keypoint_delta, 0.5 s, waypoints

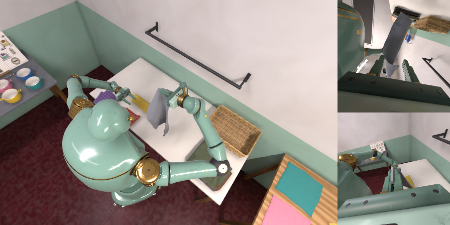R 9 695 545, -73 29 61, 64 -1 77, 3. L -215 1027 705, 77 -3 -63, 63 1 77, 49. Base. Camera 1288, 5 86 51, 100 -6 0

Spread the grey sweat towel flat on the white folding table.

R488479510519550489514550482 L523523485494449504494449504 B500500500
